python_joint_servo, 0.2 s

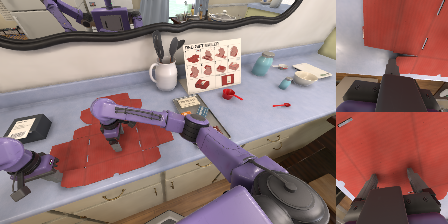R joints 70 5 112 76 -68 -130 37, 511 40 15, 0 0 -100, 96 -28 0, 85. L joints 151 43 14 119 -38 -60 44, 432 275 32, -1 -8 -100, -11 -99 8, 0. Torso joints 748. Base. Camera 119 -33 550, 63 -29 -72, -42 -91 0
right.servo_j([1.213, 0.090, 1.955, 1.329, -1.193, -2.262, 0.652])
right.gripper.move(0.085)
left.servo_j([2.639, 0.742, 0.243, 2.076, -0.669, -1.049, 0.762])
left.gripper.move(0.000)
torso.move(0.748)
base.move(0.000, 0.000, 0.000)

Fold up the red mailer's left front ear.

right.servo_j([1.186, 0.087, 1.952, 1.319, -1.236, -2.236, 0.626])
left.servo_j([2.655, 0.898, 0.278, 2.034, -0.518, -1.130, 0.636])
torso.move(0.747)
